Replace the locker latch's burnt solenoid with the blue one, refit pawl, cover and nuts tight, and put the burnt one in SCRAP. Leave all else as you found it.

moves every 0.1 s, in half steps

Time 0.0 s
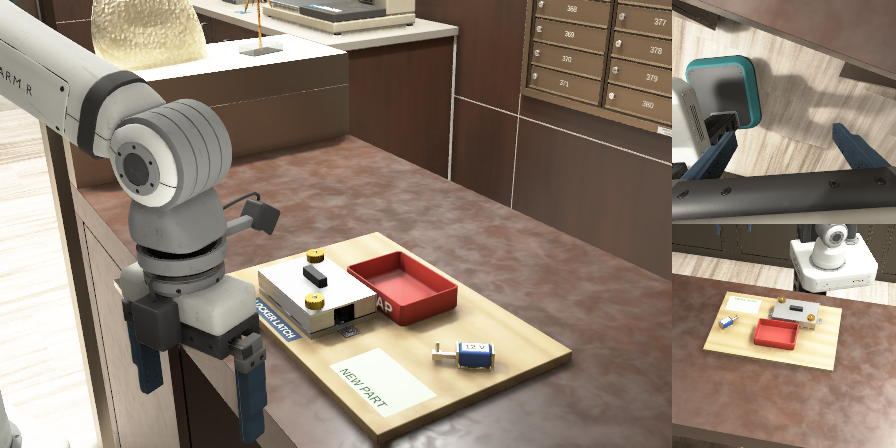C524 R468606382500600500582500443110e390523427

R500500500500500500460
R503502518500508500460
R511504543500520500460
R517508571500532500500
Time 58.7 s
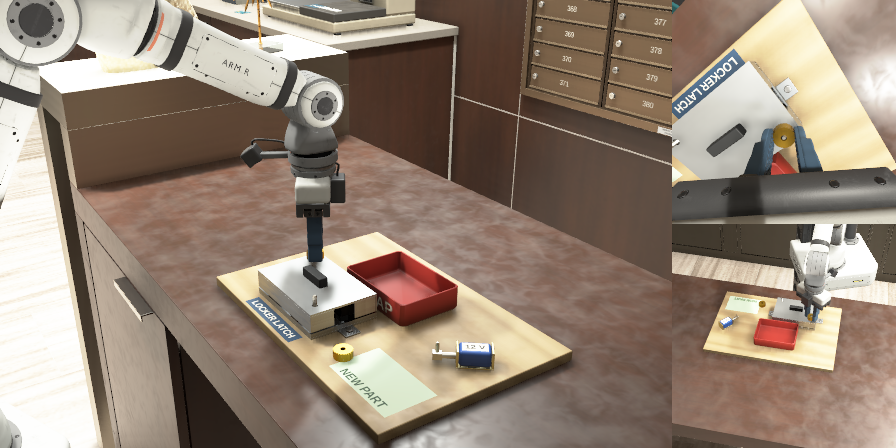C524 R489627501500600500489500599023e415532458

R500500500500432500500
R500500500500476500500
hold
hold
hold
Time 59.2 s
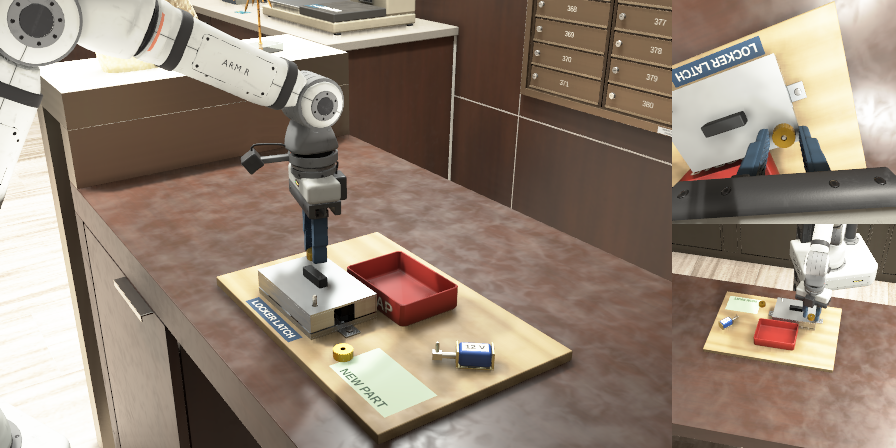C524 R489627501500600500470500595033e416532458

R500498500500550500500
R500498500500600500500
R500500500500616500500
R500500500500618500500
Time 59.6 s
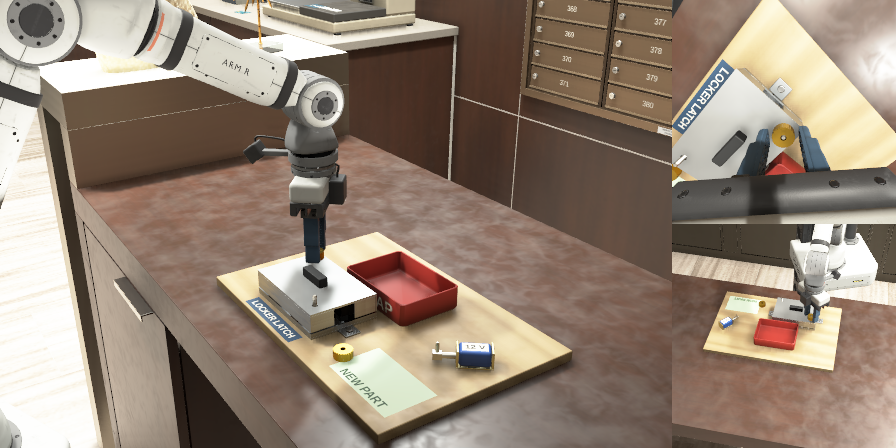C524 R489627501500600500528500596033e416532457

R500500500498620499500
R500500500498618499500
R500500500500618500500
R498500499500618500500
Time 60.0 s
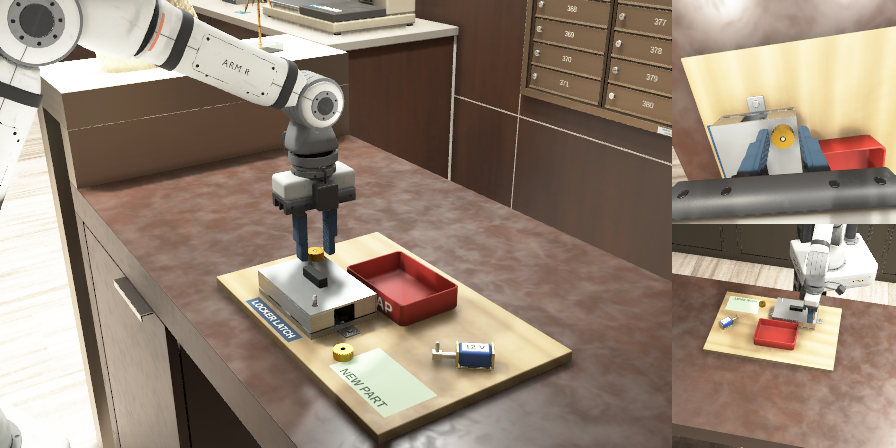C524 R489627501500600500592500538033e416532458

R498500499500618500500
R500500500498618499500
R501498498498620499500
R500500500500620500500
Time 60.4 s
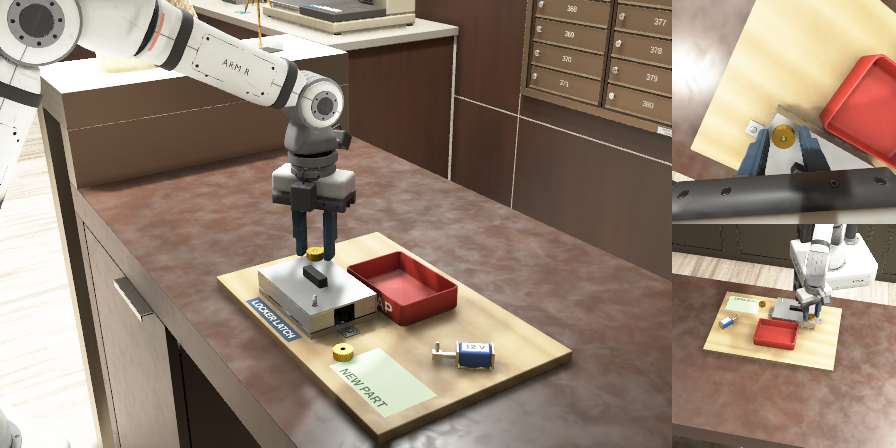C524 R489627501500600500587500452033e416532458

R500500500500618500500
R500500500500618500500
R500500500498618499500
R500498500498618499500
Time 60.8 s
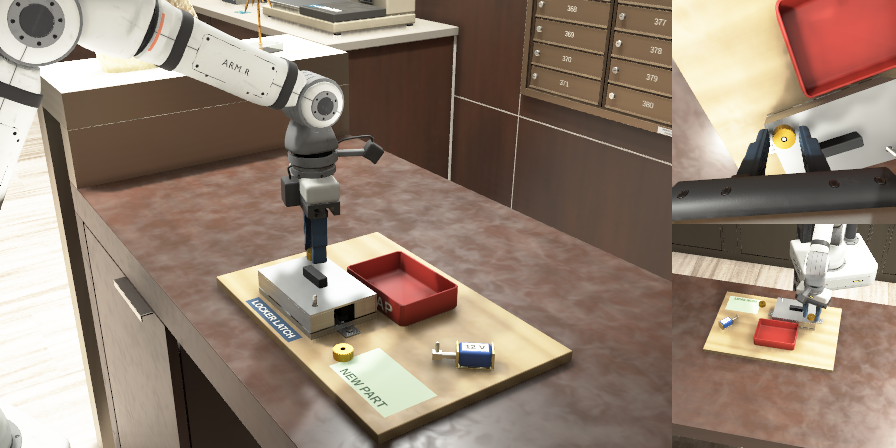C524 R489627501500600500517500401033e416532458

R500500500501618498500
R500500500501620498500
R500498500500620500500
R500500500500618500500
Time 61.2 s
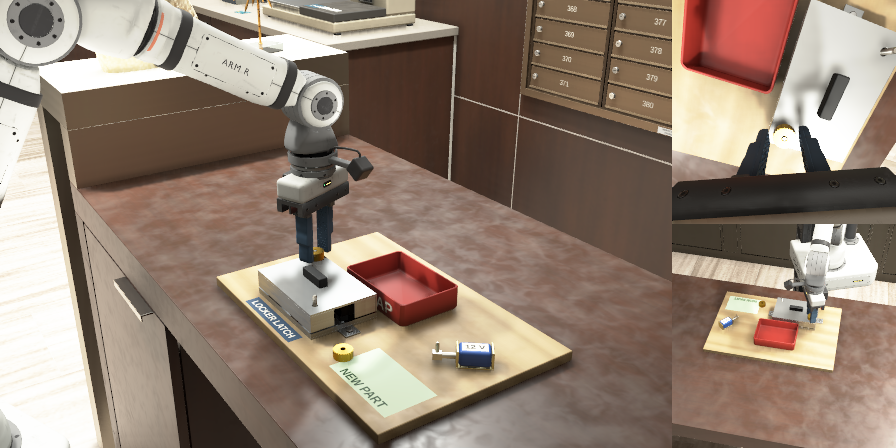C524 R489627501500600500433500426033e416532458

R500500500500618500500
R498498499500618500500
R500500500498618499500
R500500500498618499500
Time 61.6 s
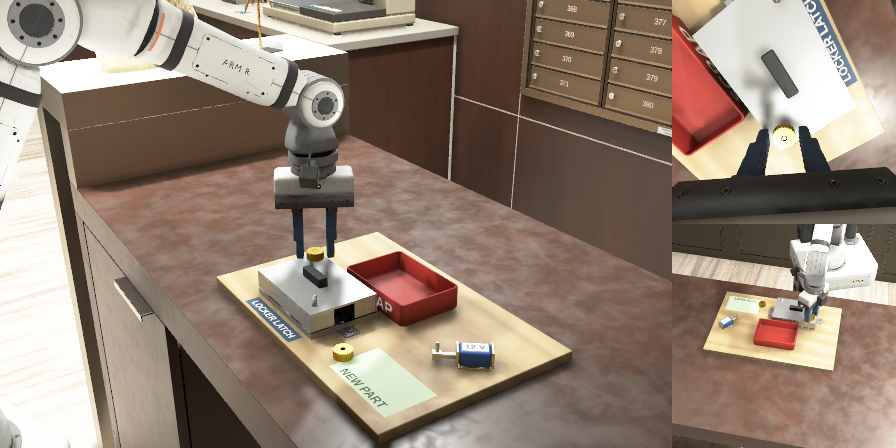C524 R489627501500600500400500505033e416532458

R500500500501620498500
R501498498501612498467
R500498500500568500500
R500500500500524500500
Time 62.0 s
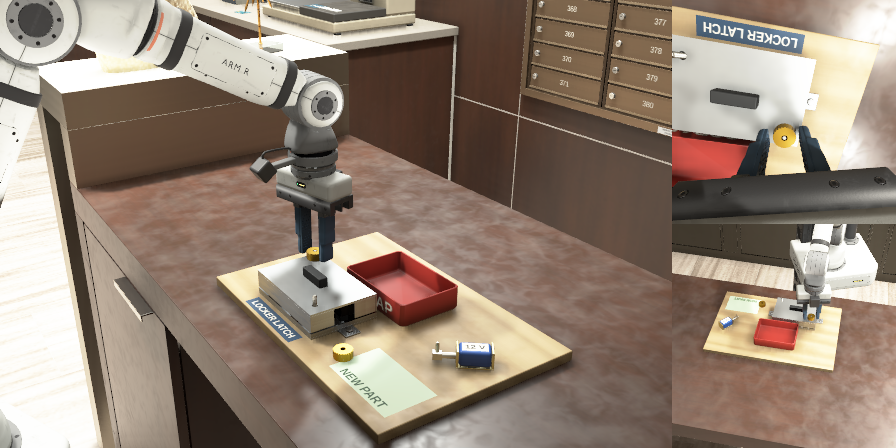C524 R489626501500600500430500571033e416532457

hold
hold
hold
hold
hold
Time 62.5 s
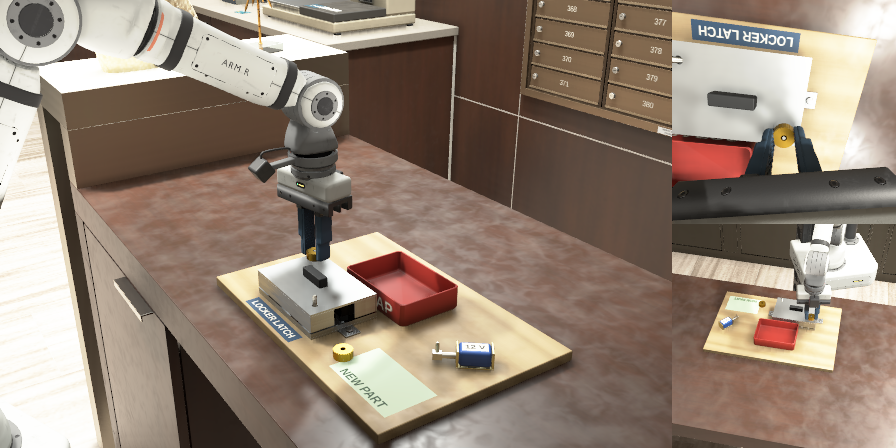C524 R489627501500600500431500573022e415532457

R500500500500450500500
R500500500500400500500
R500498500500382500500
R501498498500382500500
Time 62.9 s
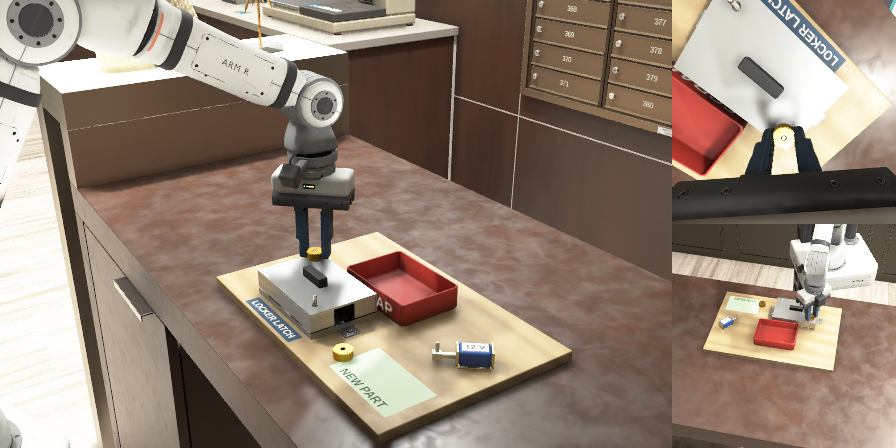C524 R489627501500600500401500511022e415532458

R501498498500382500500
R501498498499382502500
R501498498499382502500
R502498499500380500500
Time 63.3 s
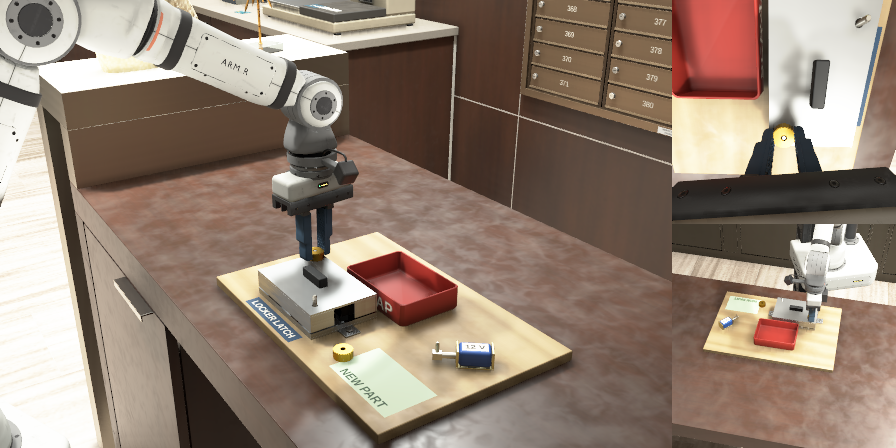C524 R489627501500600500429500429022e415532458

R502498499500380500500
R502498499499382502500
R502496499499382502500
R502496501500382500500
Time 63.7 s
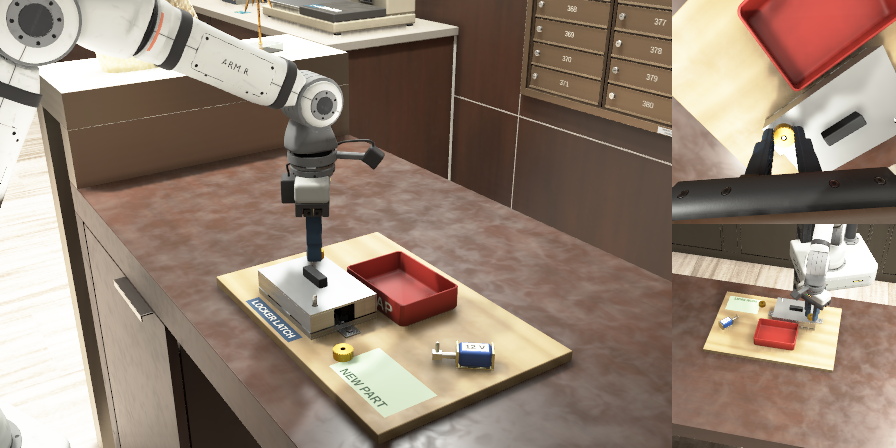C524 R489627501500600500511500401022e415532458

R502496501500382500500
R502496501500380500500
R502496501502380501500
R502496501502382501500
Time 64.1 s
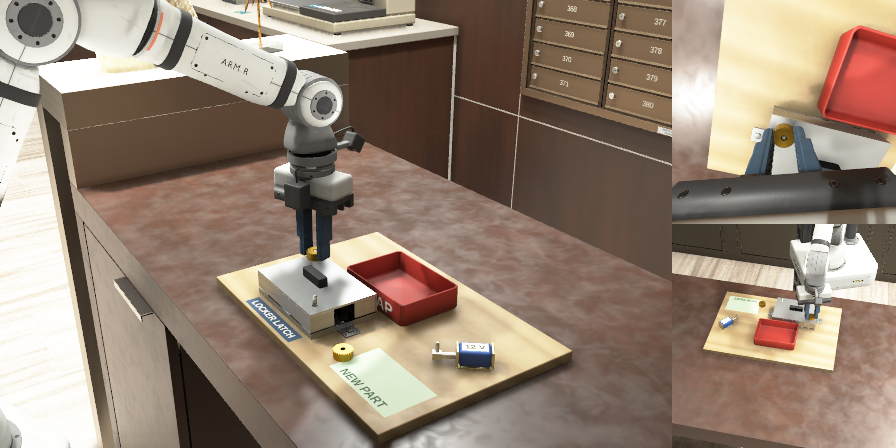C524 R489627501500600500585500447022e415532457

R502496501502382501500
R501496502502382501500
R501496502502382501500
R501496502502380501500
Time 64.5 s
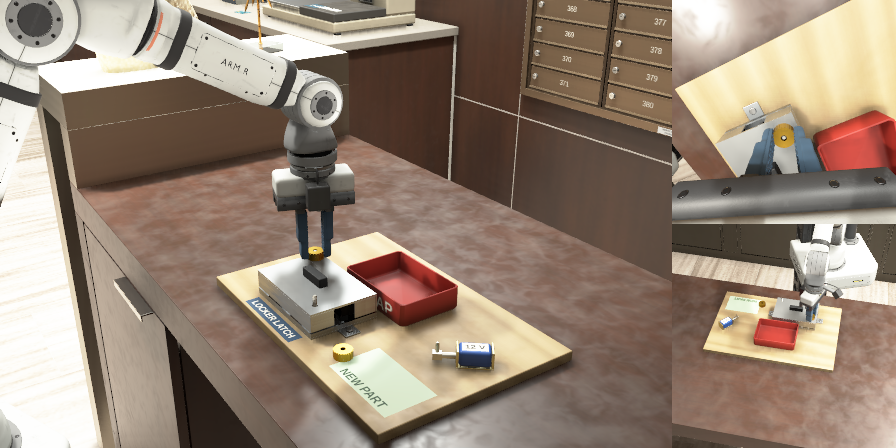C524 R489626501500600500594500533022e415532457

R499494502502380501500
R499494502500382500500
R499494502499382502500
R499494502501382502500
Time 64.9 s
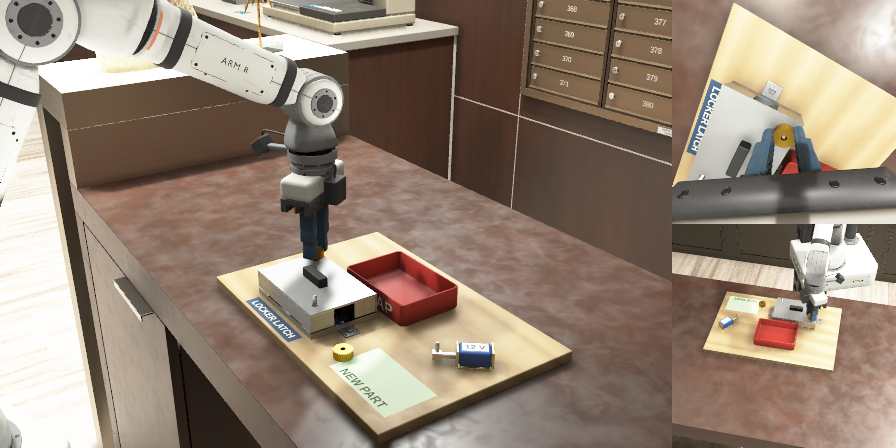C524 R489626501500600500533500594022e415532457

R500498500502382501500
R500500500502388501500
R500498500500430500500
R500500500500476500500
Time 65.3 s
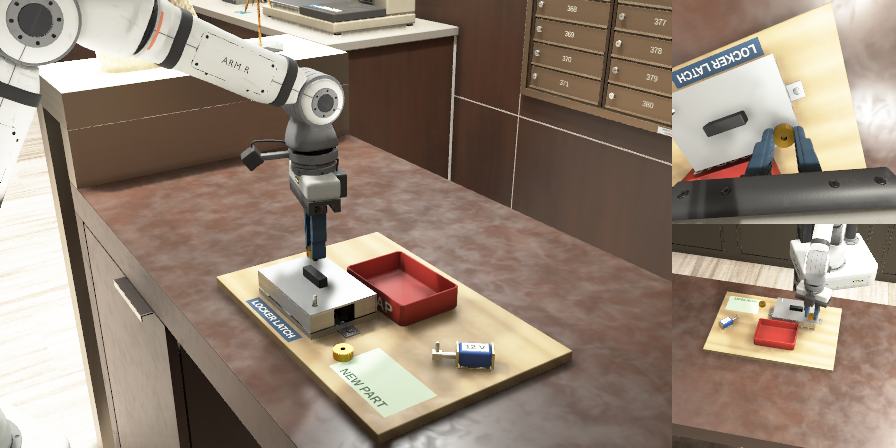C524 R489626501500600500470500595022e415532457

hold
hold
R500482500
R498466501500504500500
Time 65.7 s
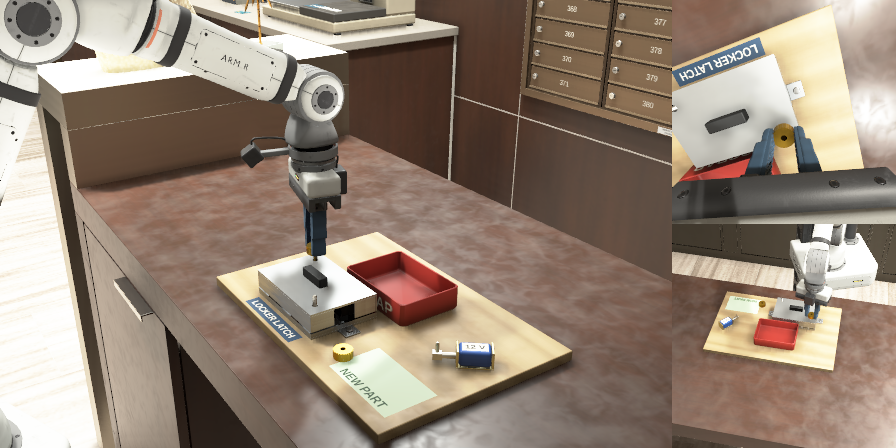C524 R489623501500600500470500595022e415532457

R488472513500528500500
R478488527500556500500
R471504537498574499500
R468516541498584499500
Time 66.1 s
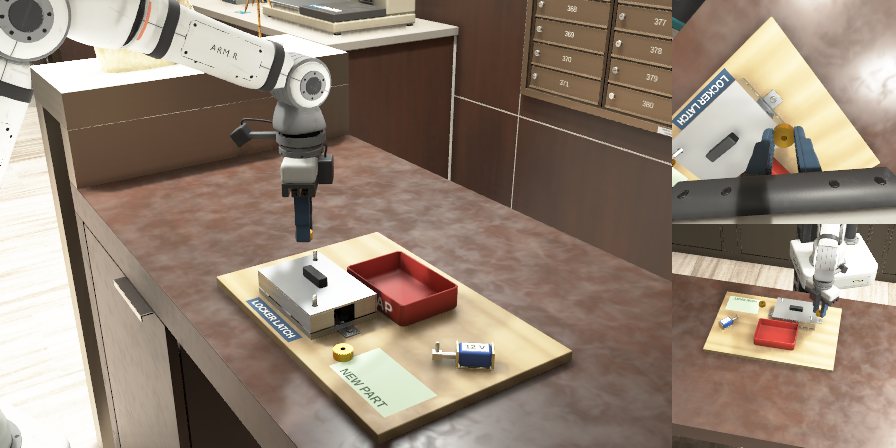C524 R484622507500600500514500599022e412531458

R468532541500588500500
R469542537500588500500
R475550528500576500500
R486552519500560500500
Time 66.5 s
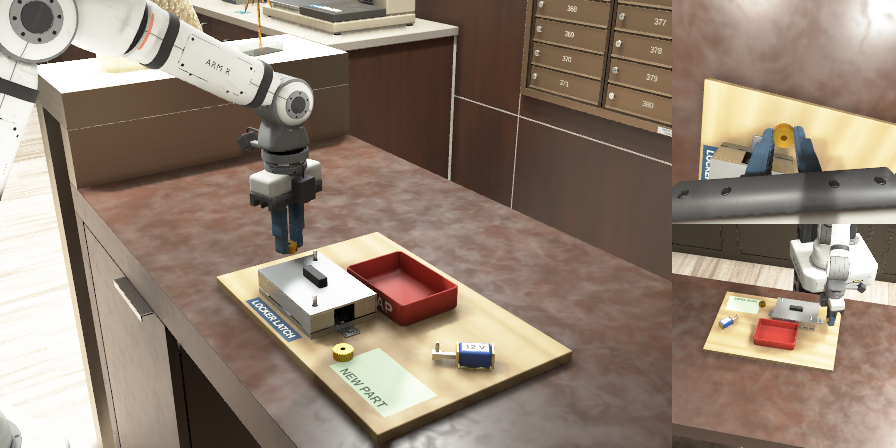C524 R478632514500600500568500574022e412532463

R494544507502534501500
R498530501
R498514499500502500500
R500504500
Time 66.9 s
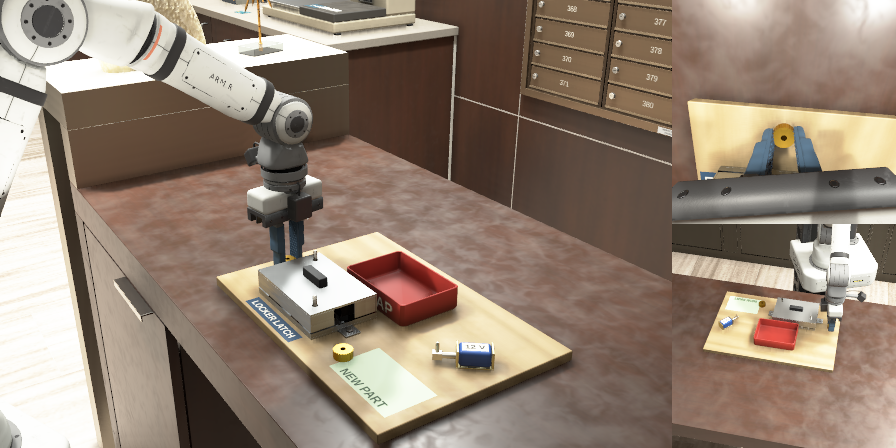C524 R478637515500600500575500566022e414534464

hold
hold
R500502500500500500512
hold
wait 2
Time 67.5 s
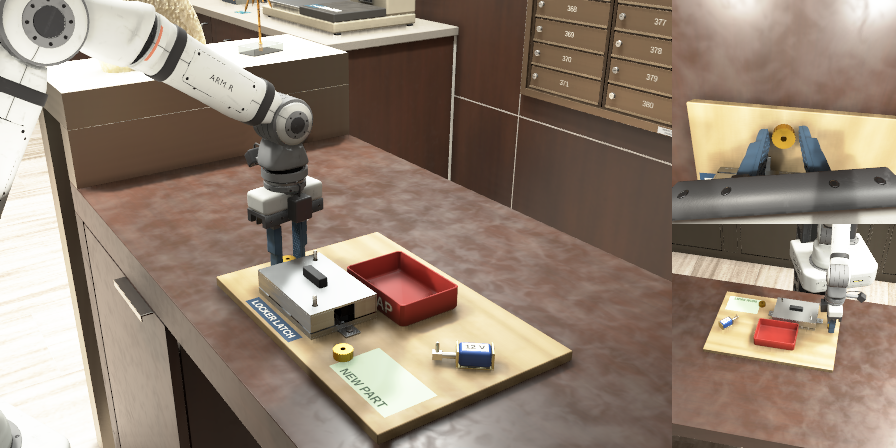C524 R478637515500600500575500566034e414534465

R500490500
R500476500
R503460490500502500500
R510452472500504500500
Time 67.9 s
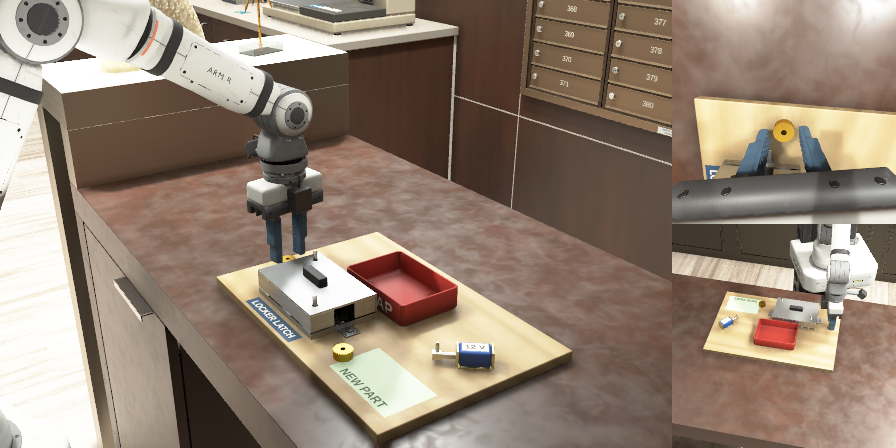C524 R478633514500600500575500566034e413533463

R521446448500508500496
R530442425500514500500
R534450410500516500500
R536464402500516500500
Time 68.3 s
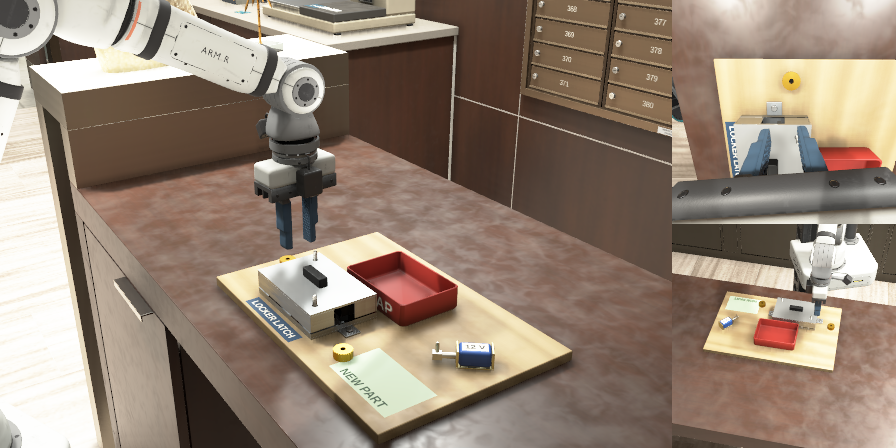C524 R484621499500600501581500559030e410529454

R533482414498512499500
R524500438498510499500
R514508465
R507506481
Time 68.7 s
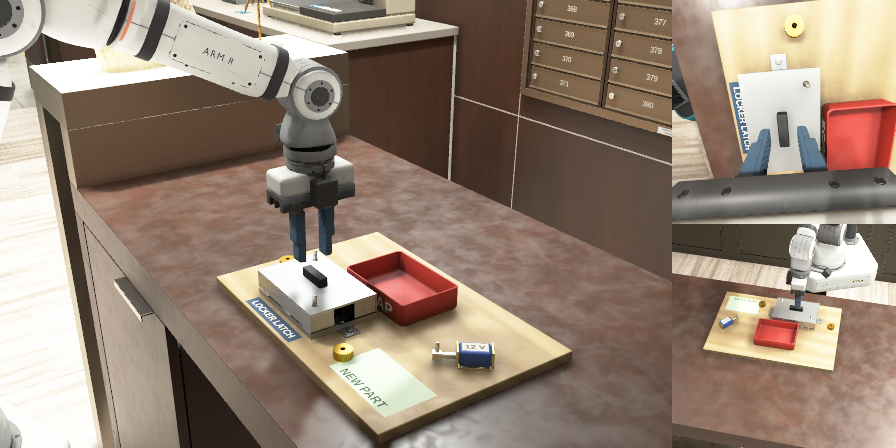C524 R489620485500600500585500553030e410528449

R502502492500502500500
hold
hold
R500520500
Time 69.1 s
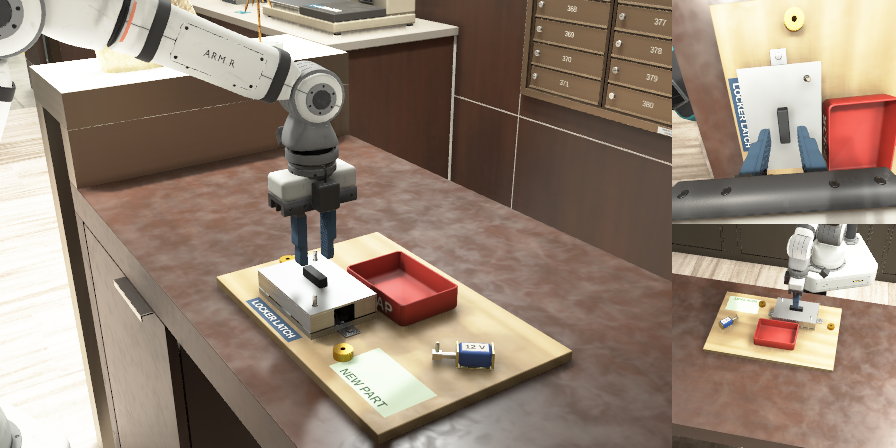C524 R490620484500600500585500552030e410528449

R500540500
R500538500498500499500
R500524500
hold
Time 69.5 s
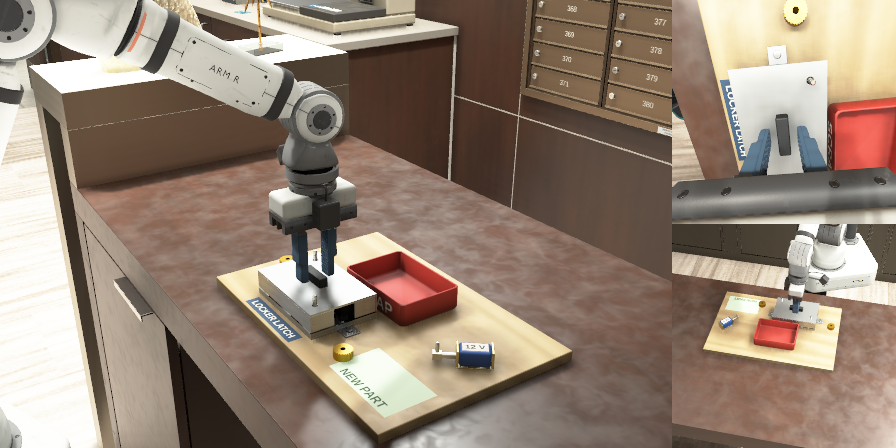C524 R490627484500600500585500552030e412530450

hold
R500500500
R500500500500500500470
hold
hold
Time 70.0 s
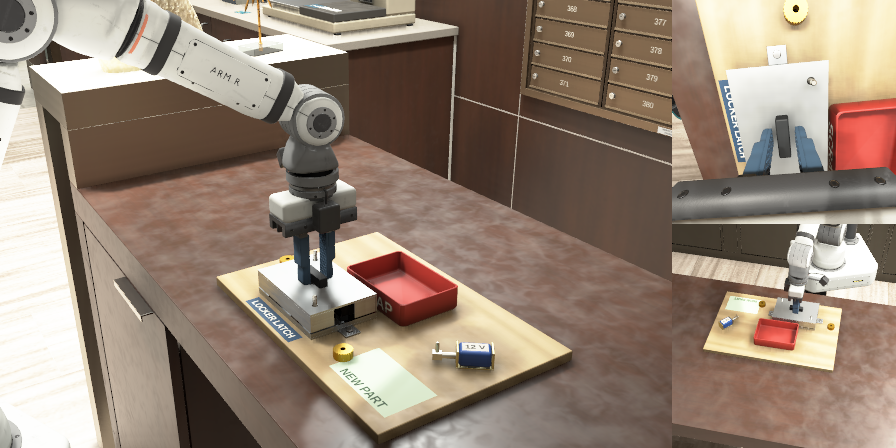C524 R490628484500600500585500552020e413530450

hold
hold
hold
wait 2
R500480500
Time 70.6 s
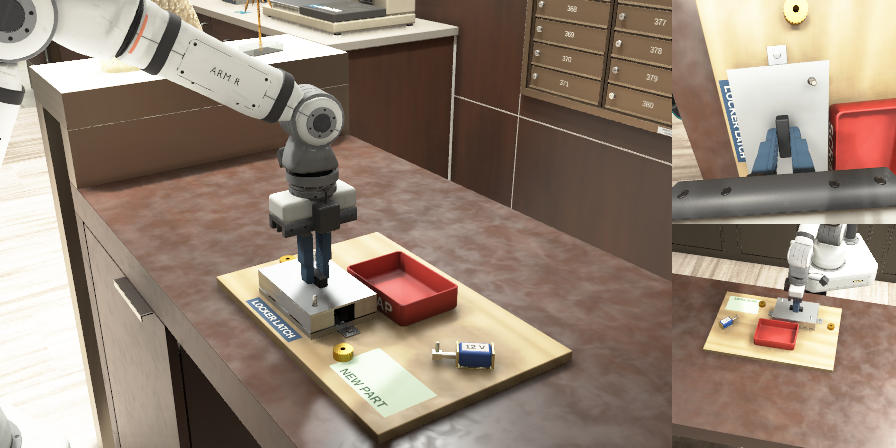C524 R490628484500600500585500552013e413530450

R500460500
R500444500
R501440504
R506450523
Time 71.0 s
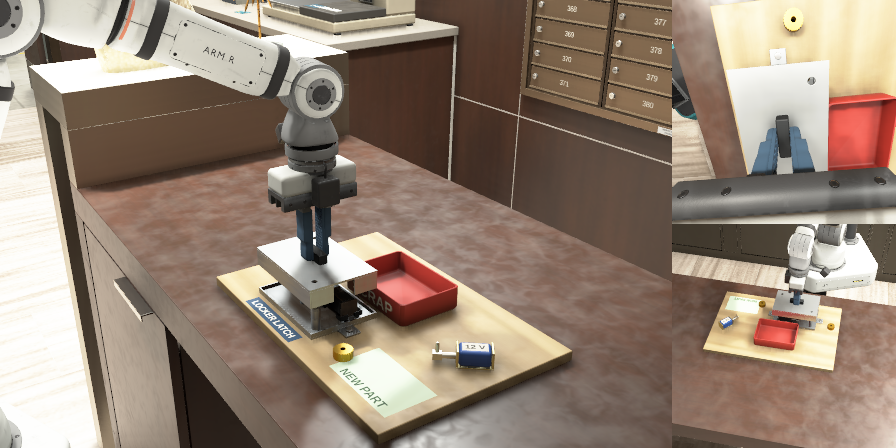C524 R490617484500600500585500552013e409528449

R514464546
R522478575
R527484593
R529498602
